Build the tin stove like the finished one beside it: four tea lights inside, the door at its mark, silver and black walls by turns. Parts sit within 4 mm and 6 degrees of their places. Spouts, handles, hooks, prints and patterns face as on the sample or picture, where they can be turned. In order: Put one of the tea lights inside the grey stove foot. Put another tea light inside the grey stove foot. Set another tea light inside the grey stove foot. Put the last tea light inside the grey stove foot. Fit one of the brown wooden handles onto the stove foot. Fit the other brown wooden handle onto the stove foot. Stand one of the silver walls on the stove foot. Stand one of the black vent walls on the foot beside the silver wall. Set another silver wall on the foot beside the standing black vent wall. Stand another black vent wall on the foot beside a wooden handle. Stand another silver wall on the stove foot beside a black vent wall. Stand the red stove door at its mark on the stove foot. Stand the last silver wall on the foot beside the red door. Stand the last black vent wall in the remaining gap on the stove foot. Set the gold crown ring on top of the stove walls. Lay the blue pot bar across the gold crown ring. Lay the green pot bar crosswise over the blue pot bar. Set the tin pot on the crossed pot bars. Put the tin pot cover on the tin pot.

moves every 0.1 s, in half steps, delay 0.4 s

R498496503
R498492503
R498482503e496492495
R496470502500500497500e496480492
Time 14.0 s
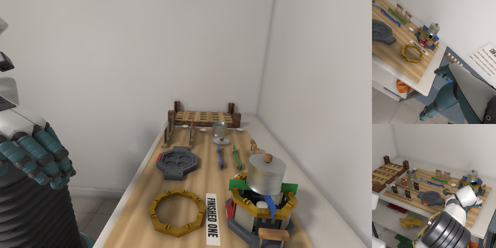C520 R437546316500600500600500494096t515488623i521606624m504606625r487607622l472604602e337469308

R496458502e496468489
R492446501500500497500e491458496
R489424502499500494500e479448504
R485412503499500494500e468448503
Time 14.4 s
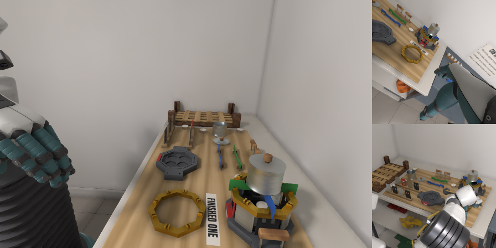C520 R437544316500600500600500494096t515488623i521606624m504606625r487607622l472604602e336468308

R484414505499500494500e468450499
R485422503499500494500e474450495
R488428503e478454493
R488426503501500496500e475454493
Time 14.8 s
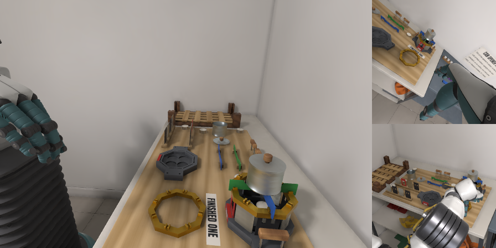C520 R435530315504600500600496494096t515488623i521606624m504606625r487607622l472604602e332457309

R489426504499500494500e475454493
R489430504e479454494
R489434504500500497500e482454494
R489430504500500497500e480454493
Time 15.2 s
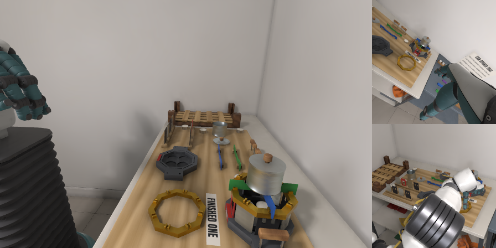C520 R432516315507600500600493494096t515488623i521606624m504606625r487607622l472604602e327446310

R492430504500500497500e480454493
R492430504500500497500e483454492
R492432504500500497500e483454492
R492434504e486454492
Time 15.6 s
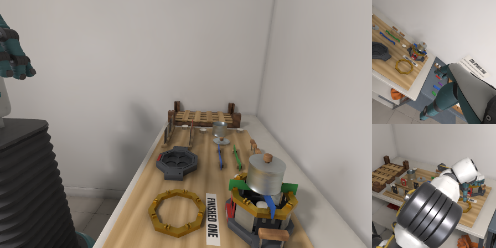C520 R431504316510600500599490494096t515488623i521606624m504606625r487607622l472604602e324439310

R495436504e489454492
R495438504498500499500e490454493
R498440503e492454491
R496450505500500500500e495458486
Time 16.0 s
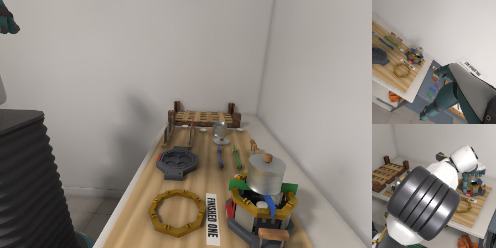C520 R429490316513599499599487494096t515488623i521606624m504606625r487607622l472604602e320426310

R499460504e497470480
R500476503e499484482
hold
R500496503
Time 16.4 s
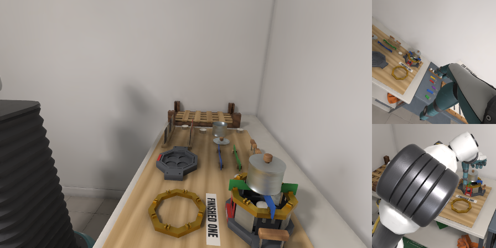C520 R428480316514599499599486494096t515488623i521606624m504606625r487607622l472604602e318418310

hold
hold
hold
R505506481498496499500
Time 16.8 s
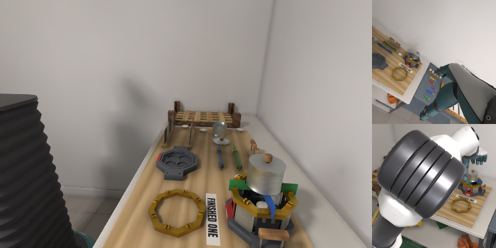C520 R428476316513599499599487494096t515488623i521606624m504606625r487607622l472604602e319413308

R509516459498490499500
R511528443498488499500
R511532443497488500500
R511536446496490499500
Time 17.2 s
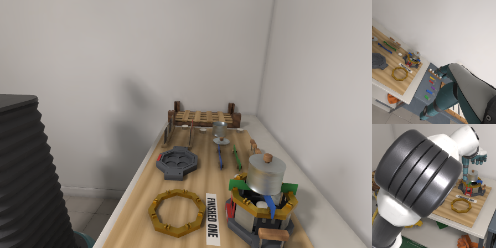C520 R428476316513599499599487494096t515488623i521606624m504606625r487607622l472604602e318413309

R509540449496490499500
R508546450497492500500
R508554450497492500500
R508562450497494500500
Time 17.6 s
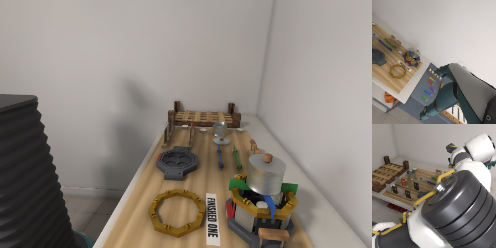C520 R430483303514599499599486503096t515488623i521606624m504606625r487607622l472604602e319430290

R508566453496494502500
R507572458498494503500
R505578464498494503500
R503582470499494504500
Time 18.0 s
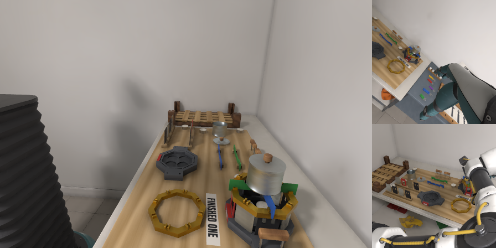C520 R431492294514599498599486508096t515488623i521606624m504606625r487607622l472604602e320444280

R502586471498496506500e517644488
R501592478500496507500e514620501
R501598486500494507500e506574502
R496602492500494507500e504566505
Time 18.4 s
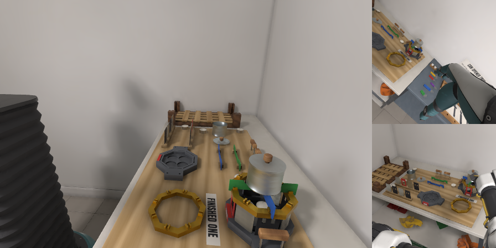C520 R432508286513599498598488512096t515488623i521606624m504606625r487607622l472604602e322467272

R492604497500494510500
R492606507502494511500
R493602512502494511500
R495566514
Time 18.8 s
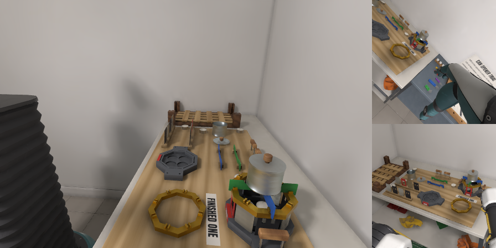C520 R432526281508600498598492516096t515488623i521606624m504606625r487607622l472604602e325489270

R497528508
hold
R500494503500500500500
hold
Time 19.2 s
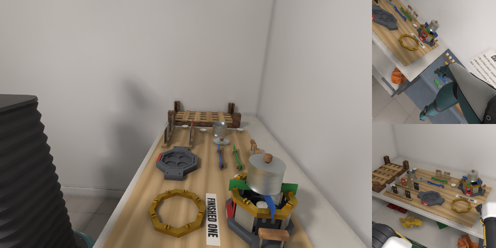C520 R430547282501600500598499520096t515488623i521606624m504606625r487607622l472604602e327510275

R500496503
hold
hold
Ri499500500m500493500r500499500
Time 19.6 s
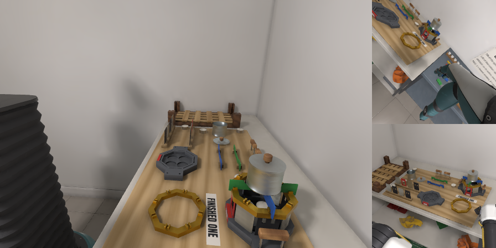C520 R430549282501600500598499520096t515488623i521606624m504606625r487607622l472604602e327514276

Ri497500500m500467494r500480501l501492504
Ri495500500m501445473r501448487l503463506
Ri495500500m502450457r502438457l507439486
Rm502473461r502459447l506447460
Rl504474456
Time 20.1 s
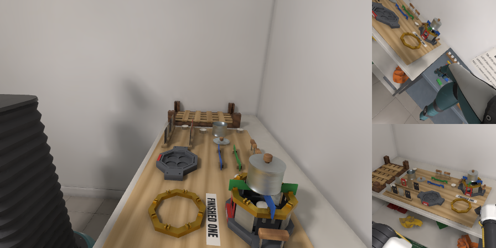C520 R430549282501600500598500520096t515488623i521606624m504605625r487606622l472604602e327514276

Rm501497492r501499488l500497474
Rm500500495r500500498l500500492
Rm500500496r500500498l501500498
Rl501500498 B502500504
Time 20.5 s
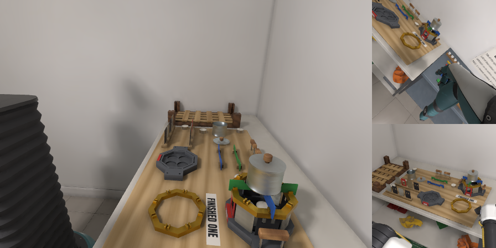C520 R430549282501600500598500520072t515488623i515605624m506545585r489541583l478542589e327514276

Rr500500498 B507501512
Rr500500498l500500498 B513503523
Rl500500498 B520505533
B526507544
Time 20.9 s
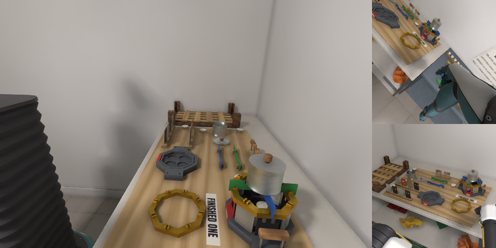C520 R430549282501600500598500520072t515488623i515605624m506544575r490540568l479538563e328514276

B531508554
B536509562
B540510568
B543512574
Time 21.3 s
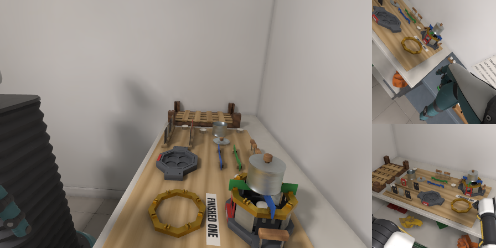C520 R440548289501600500597499526072t515488623i515605624m506543574r490540566l479539561e339514278

B544513578
B546513582
B547513582
B547513581
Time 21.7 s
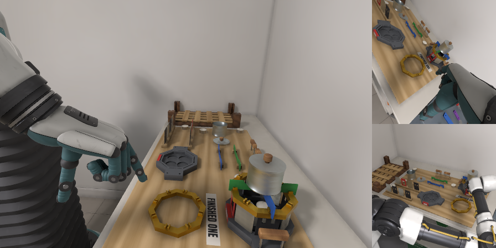C520 R473549316501600500591499542072t515488623i515605624m506543574r490540566l479539560e375514286

B545513578
B543512576
B541511571
B537510564
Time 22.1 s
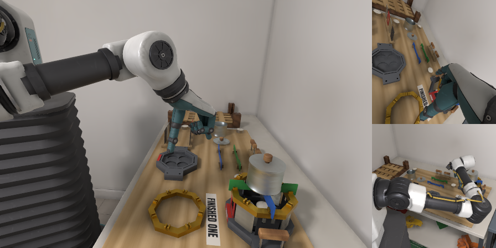C520 R512549365500600500576500565072t515488623i515605624m506543574r490540566l479539560e429514314

B532509556
B527507547
B521505537
B515503526
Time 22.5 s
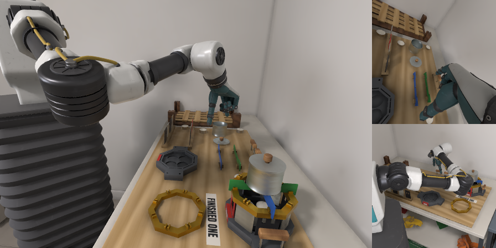C520 R531549406500600500562500578072t515488623i515605624m506543574r490540566l479539560e455514336

B509502516
hold
hold
hold
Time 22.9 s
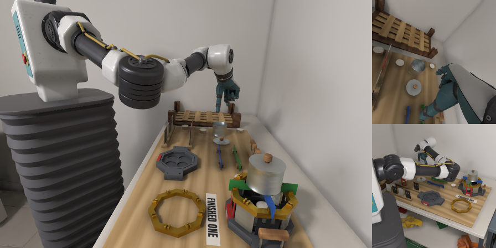C520 R540549439500600500551500586072t515488623i515605624m506543574r490540566l479539560e475513357

hold
hold
hold
hold
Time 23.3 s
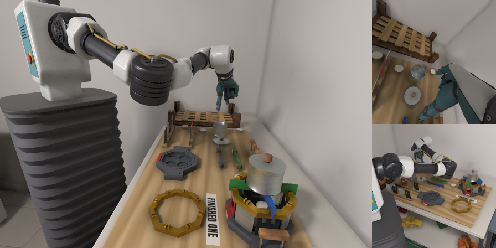C520 R541549445500600500548500588072t515488623i515605624m506543574r490540566l479539560e478513362

hold
hold
hold
R500498503t500501501i500498501
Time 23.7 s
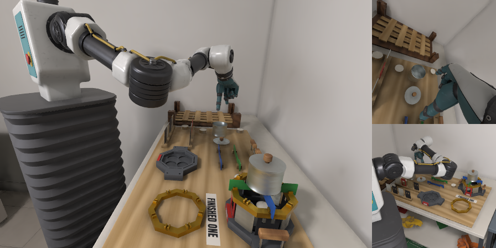C520 R540549445500600500548500588072t515488623i515605624m506543574r490540566l479539560e478514363

R512508514500508500500t500512502i500483502
R524522531500516500500t500512501
R538536549500524500500t500513501i500487500
R550544560500528500500i500491499
R556552568500532500500i500496500
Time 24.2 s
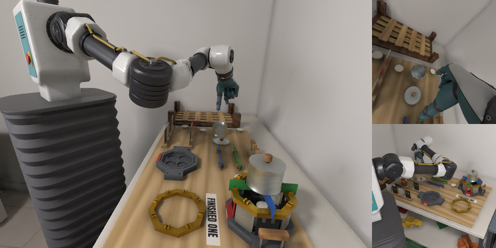C520 R541549445501600500549499587070t515488623i515604624m506543574r490540566l479539560e478514363

R561558574498536499500t500503498i500495500
R563560576498538499500t500507499i500497500
R565560577498540499500t500506500i500499500
R563558573498538499500t500509500i501488499m500500499r500501499l500501499
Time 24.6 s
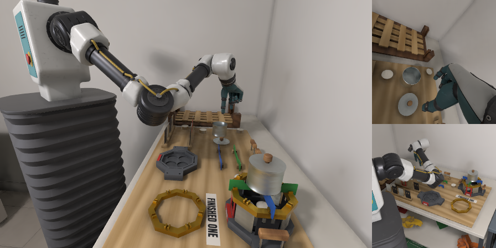C520 R549556454500600501562499578045t515504626i515584625m506543574r490540566l479539560e477534383

R558554569497536498500t500504500i500499500m500501500r500501500
R549546558498532496500t500509499i500491499m500500499r500500499l500500499
R536538542500524497500t499500500i500505500m500500501r500500501l500500501
R522534524500516497500t500498500i500504500
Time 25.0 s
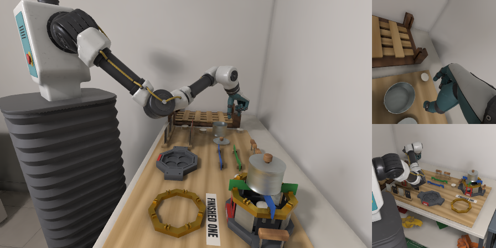C520 R562568468499600501580501560037t515510625i515581625m506543574r490540566l479539560e475541414

R512536511
R504534505
hold
hold
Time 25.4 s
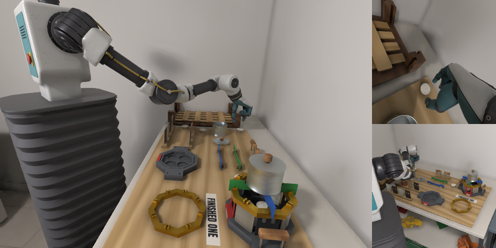C520 R571578479499600500589501545029t515516624i515576625m506544574r490540566l478539560e477534434

hold
R496496499
hold
hold
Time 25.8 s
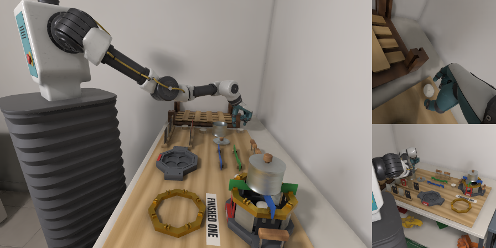C520 R572584480500600500590501543034t515513624i515580625m506544575r490540566l478539560e477531437

hold
R496492499
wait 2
R496496499
hold
R496496499
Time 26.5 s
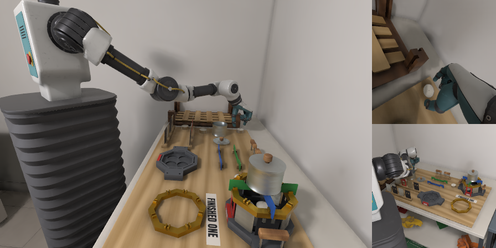C520 R572583480500600500590500543034t515513624i515580625m506544575r490540566l478539560e477531437

R498504499
R501516498
R504524498
R503526500
R500520500
hold
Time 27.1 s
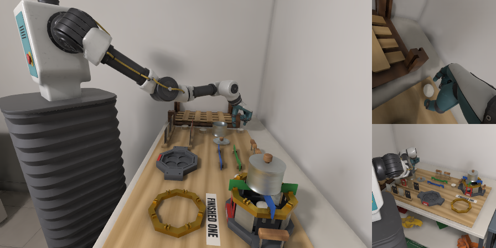C520 R572584480500600500590500543034t515513624i515580625m506544575r490540566l478539560e477532437

R496498499
hold
hold
Rt500506500i500495500
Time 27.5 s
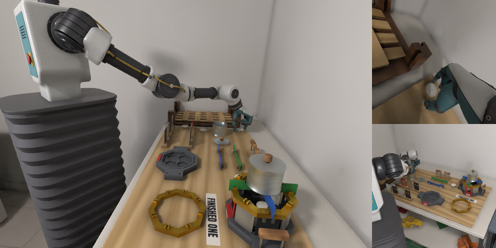C520 R573590480500600500590501543034t515513624i515580625m506544575r490540566l478539560e478529439

hold
Ri500495500
Rt500504500i500496500
Rt500504500i500496500
Rt500504500i500496500
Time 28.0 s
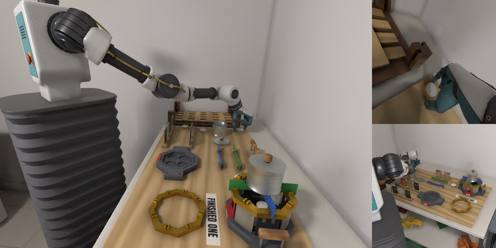C520 R573590480500600500590500543032t515514624i515579625m506544575r490540566l478539560e478529439

Rt500504500i500496500
Rt500501500i500499500
Rt500505499i500496499m500500499r500500499l501500499
Rt501509498i501491498m500500497r500500497l501500497
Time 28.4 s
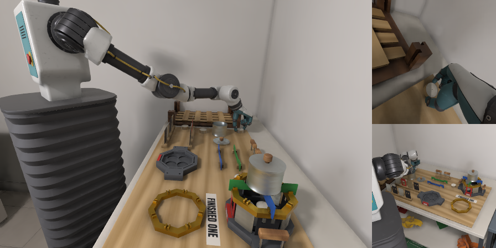C520 R573589480500600500590500543022t515521624i515573625m506544575r490540566l478539560e478529439

Rt501511498i501489498
Rm500500497r500500497l501500497
Rt500511498i501489498m500500497r500500497l501500498
Rm500500497r500500497l501500498
Rm500500497r500500497l500500498
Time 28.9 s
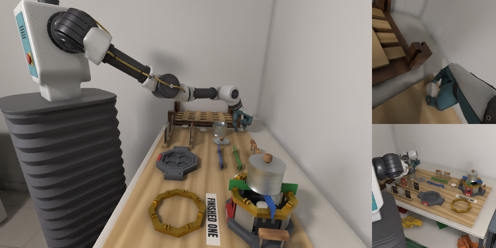C520 R573590480500600500590500543019t515523624i515571625m506544573r490540564l479540558e478529439

hold
Rm500500497r500501497l500500498
hold
Rm500500497r500501498l500501498
hold
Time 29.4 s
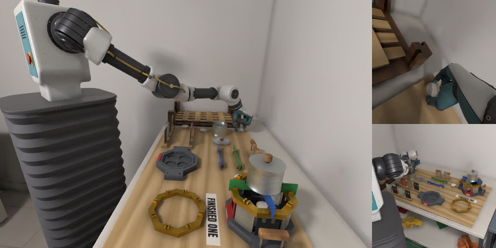C520 R573590480500600500590500543019t515523624i515571625m506544568r490540560l479540554e478529439

R496492499m500501498r500501498
R496478499
R496464499m500501498r499501499l500501499
R496448499
R496436499
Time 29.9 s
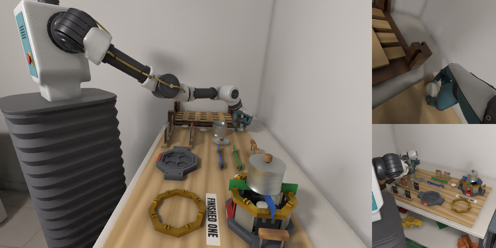C520 R573589480500600500590500543019t515523624i515571625m506544564r490541557l478541552e478529439

R497422500
R497414500
R497422500
R496442499
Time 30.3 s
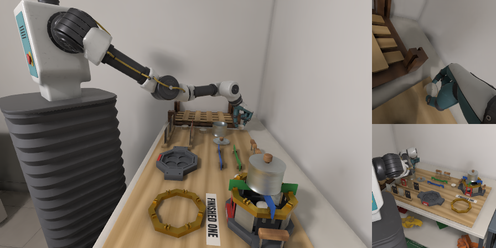C520 R573583480500600500590500543020t515523624i515571625m506545562r490542556l478542551e478530438

R496468499
hold
hold
hold
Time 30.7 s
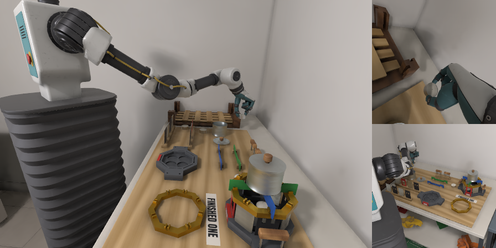C520 R573567480500600500591500543020t515523624i515571625m506545562r490542556l478542551e479529436

B499500500
B495497499
B487493497
B477489495
B468485493
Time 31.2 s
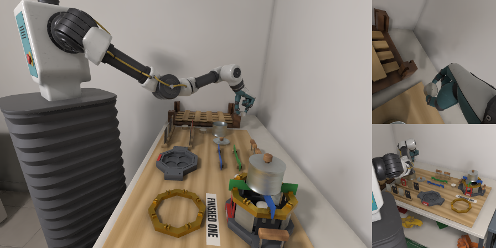C520 R573566480500600500590500543020t515523624i515571625m506545562r490542556l478542551e479529436

B461481491
B456478490
B453478490
B452477490
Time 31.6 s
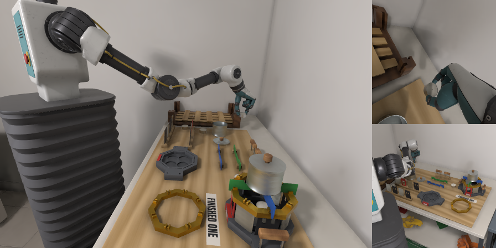C520 R571567472500600499591501542020t515523624i515571625m506545562r490542556l478542551e476530425

B454478490
B457479490
B462482491
B469485493
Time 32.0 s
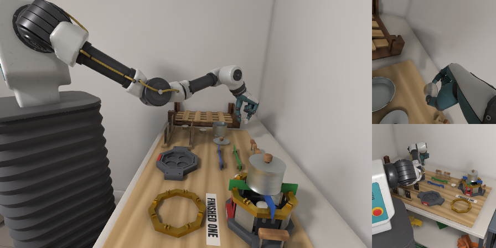C520 R566566449500600500592500539020t515523624i515571625m506545562r490542556l478542551e471530408

B477489495
B486493497
hold
hold
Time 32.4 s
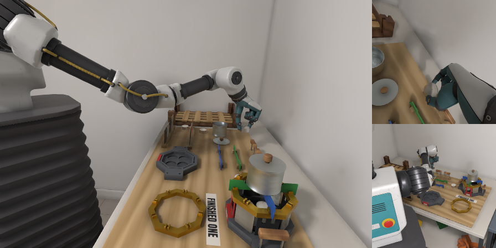C520 R560566424500600500593500537020t515523624i515571625m506545562r490542556l478542551e464529387

hold
hold
hold
hold
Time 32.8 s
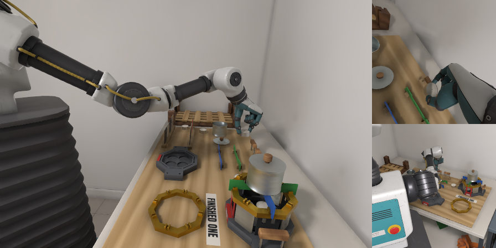C520 R557566415500600500593500536020t515523624i515571625m506545562r490542556l478542551e461529379

hold
hold
hold
hold
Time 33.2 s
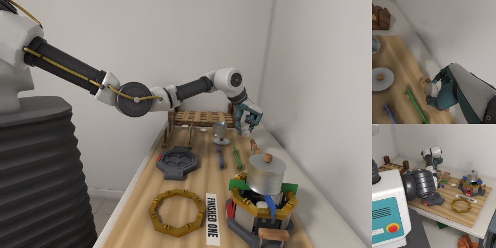C520 R558566417500600500593500536020t515523624i515571625m506545562r490542556l478542551e461529380

hold
R476500492500496500500
R451506482500492500500
R422514471500488500500
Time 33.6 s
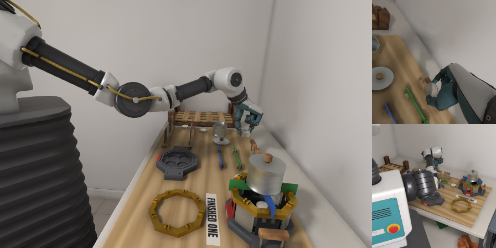C520 R558566416500600500593500536020t515523624i515571625m506545562r490542556l478542551e461529380

R401514465500486500500
R389518461500482500500
R383520462500480500500
R382522460499480502500
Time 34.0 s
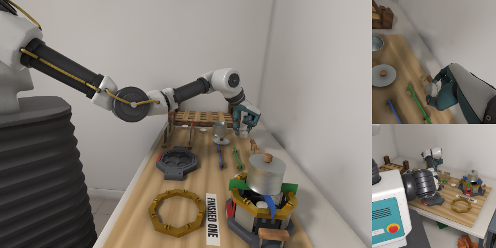C520 R554567415500600500592500538020t515523624i515571625m506545562r490542556l478542551e459534376

R383522462499482502500
R385522460500482503500
R386522461502480501500
R392520463502482501500
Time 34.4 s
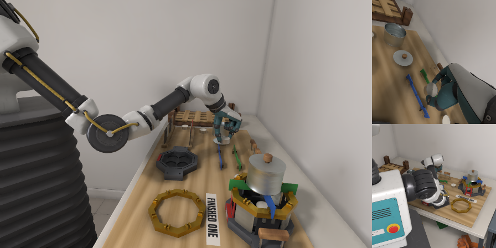C520 R534571408501600500588499548020t515523624i515571625m506545562r490542556l478542551e447549359

R404520467499484502500
R433524479499488502500
R463528489
R486522499
